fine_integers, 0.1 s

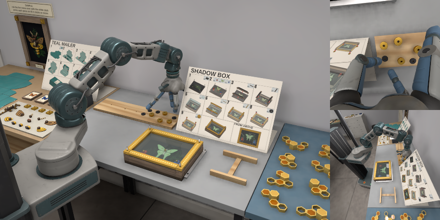R 688 33 78, 0 0 -100, 57 82 0, 30, tips 0 -24 158, 124 0 138, 0 25 157, -124 0 138. Base. Camera -345 -940 846, 62 62 -48, 69 -72 -4
68842,3293,7802,-9346,-29984,39,2993,0,-2436,15760,12365,0,13850,0,2458,15735,-12403,0,13813,0,0,0

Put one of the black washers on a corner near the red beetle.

68807,3210,6892,-9362,-29985,43,3005,0,-2433,15763,12364,0,13796,0,2470,15759,-12434,0,13792,3,0,-1
